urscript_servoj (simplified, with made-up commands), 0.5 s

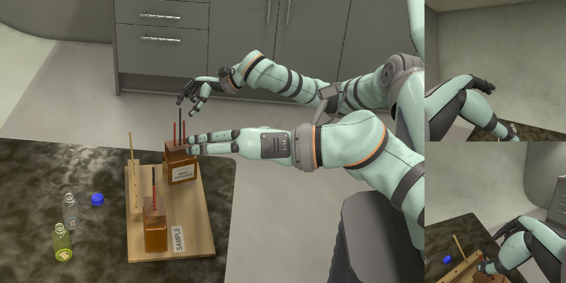R joints 22 46 0 118 51 -92 123, 555 -339 984, 58 44 -69, 58 -81 -4, 30, tips 12 10 105, 13 69 106, 5 37 62. L joints 31 119 12 130 84 -53 134, 459 245 1310, 62 -57 -54, -77 -54 -33, 81, tips 13 10 103, 18 -89 104, 3 -89 105. Torso joints 240. Camera 451 961 1843, 2 -80 -60, -100 -5 3
right: servoj([0.3913, 0.8043, 0.0084, 2.0630, 0.8828, -1.5981, 2.1474])
right: rq_move(159)
right: set_thumb([0.012, 0.010, 0.105])
right: set_index([0.013, 0.069, 0.106])
right: set_middle([0.005, 0.037, 0.062])
left: servoj([0.5397, 2.0780, 0.2027, 2.2637, 1.4695, -0.9209, 2.3385])
left: rq_move(0)
left: set_thumb([0.013, 0.010, 0.103])
left: set_index([0.018, -0.089, 0.104])
left: set_middle([0.003, -0.089, 0.105])
set_torso([0.240])

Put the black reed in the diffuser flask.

right: servoj([0.2699, 0.9236, 0.1784, 2.2910, 1.1113, -1.7657, 2.2717])
right: set_thumb([0.013, 0.010, 0.105])
left: servoj([0.5413, 2.0785, 0.2031, 2.2624, 1.4725, -0.9215, 2.3365])
